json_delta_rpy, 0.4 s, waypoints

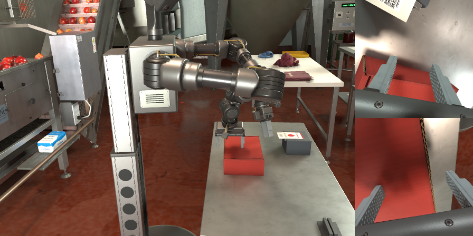R 359 -67 89, 7 34 -94, -99 15 -2, 96. L 543 -9 106, 14 -41 -90, 9 -90 43, 52. Base. Camera 148 -1401 705, -1 94 -34, 100 0 -4

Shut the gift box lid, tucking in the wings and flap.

{"right": {"position": {"x": -1.3, "y": -0.4, "z": -3.1}, "rotation": {"roll": -0.1, "pitch": 0.4, "yaw": 0.0}, "grip": 0.87}, "left": {"position": {"x": 14.5, "y": 32.4, "z": 2.9}, "rotation": {"roll": -16.3, "pitch": -6.4, "yaw": 13.1}, "grip": 0.28}}
